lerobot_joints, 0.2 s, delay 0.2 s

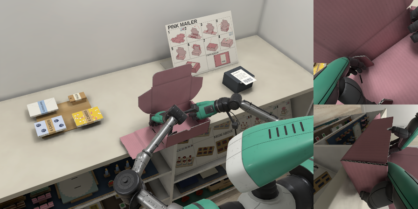R joints 85 46 -57 94 81 -50 -68, 699 -117 822, 70 2 -71, -2 100 1, 4, tips 13 36 123, 20 55 124, 4 56 124, -13 56 121, -27 56 109. L joints 101 29 -69 93 47 -89 60, 661 69 835, 2 2 -100, -100 -6 -2, 87, tips 16 4 125, 21 -98 125, 4 -98 125, -12 -99 122, -28 -99 105. Torso joints 87. Base. Camera -242 546 1890, 67 -33 -66, -42 -91 2
{"right_j1.pos": 84.9, "right_j2.pos": 45.7, "right_j3.pos": -56.6, "right_j4.pos": 94.0, "right_j5.pos": 81.3, "right_j6.pos": -49.6, "right_j7.pos": -68.2, "right_grip.pos": 4, "right_thumb_x.pos": 13.2, "right_thumb_y.pos": 36.2, "right_thumb_z.pos": 123.2, "right_index_x.pos": 20.3, "right_index_y.pos": 54.6, "right_index_z.pos": 124.3, "right_middle_x.pos": 4.1, "right_middle_y.pos": 55.5, "right_middle_z.pos": 124.2, "right_ring_x.pos": -12.6, "right_ring_y.pos": 55.9, "right_ring_z.pos": 121.5, "right_little_x.pos": -27.3, "right_little_y.pos": 55.9, "right_little_z.pos": 109.2, "left_j1.pos": 100.7, "left_j2.pos": 28.9, "left_j3.pos": -69.5, "left_j4.pos": 93.3, "left_j5.pos": 47.0, "left_j6.pos": -88.8, "left_j7.pos": 60.2, "left_grip.pos": 90, "left_thumb_x.pos": 16.0, "left_thumb_y.pos": 3.8, "left_thumb_z.pos": 124.7, "left_index_x.pos": 21.0, "left_index_y.pos": -98.1, "left_index_z.pos": 125.3, "left_middle_x.pos": 3.9, "left_middle_y.pos": -97.6, "left_middle_z.pos": 125.4, "left_ring_x.pos": -12.4, "left_ring_y.pos": -99.0, "left_ring_z.pos": 121.6, "left_little_x.pos": -27.7, "left_little_y.pos": -98.6, "left_little_z.pos": 105.4, "t1.pos": 86.5, "forward.pos": 0.0, "left.pos": 0.0, "turn_left.pos": 0.0}

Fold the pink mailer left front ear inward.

{"right_j1.pos": 83.1, "right_j2.pos": 46.0, "right_j3.pos": -57.1, "right_j4.pos": 94.0, "right_j5.pos": 80.5, "right_j6.pos": -47.2, "right_j7.pos": -69.7, "right_grip.pos": 0, "right_thumb_x.pos": 18.9, "right_thumb_y.pos": 63.3, "right_thumb_z.pos": 111.2, "right_index_x.pos": 19.8, "right_index_y.pos": 41.2, "right_index_z.pos": 118.5, "right_middle_x.pos": 4.4, "right_middle_y.pos": 49.1, "right_middle_z.pos": 121.3, "right_ring_x.pos": -11.9, "right_ring_y.pos": 52.8, "right_ring_z.pos": 120.2, "right_little_x.pos": -26.8, "right_little_y.pos": 55.2, "right_little_z.pos": 109.0, "left_j1.pos": 97.5, "left_j2.pos": 45.6, "left_j3.pos": -68.7, "left_j4.pos": 108.6, "left_j5.pos": 43.6, "left_j6.pos": -84.6, "left_j7.pos": 62.3, "left_grip.pos": 84, "left_thumb_x.pos": 15.4, "left_thumb_y.pos": 0.6, "left_thumb_z.pos": 124.6, "left_index_x.pos": 21.0, "left_index_y.pos": -93.1, "left_index_z.pos": 125.3, "left_middle_x.pos": 3.9, "left_middle_y.pos": -93.2, "left_middle_z.pos": 125.3, "left_ring_x.pos": -12.4, "left_ring_y.pos": -94.0, "left_ring_z.pos": 121.7, "left_little_x.pos": -27.7, "left_little_y.pos": -94.6, "left_little_z.pos": 107.4, "t1.pos": 86.4, "forward.pos": -0.1, "left.pos": 0.1, "turn_left.pos": 0.0}
